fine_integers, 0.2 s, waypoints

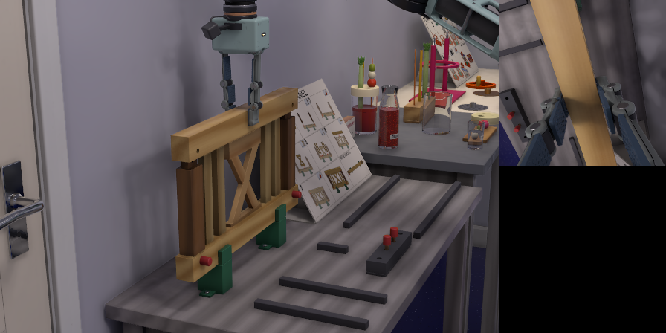R 606 137 1075, 0 0 -100, 100 7 0, 35. Base. Camera -190 1494 1419, 48 -83 -28, -87 -50 -2
60626,13725,107545,-21415,-22957,-27,3505,0,0,0

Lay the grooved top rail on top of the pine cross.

60623,13722,106391,-21396,-22944,31,44,19,5,2
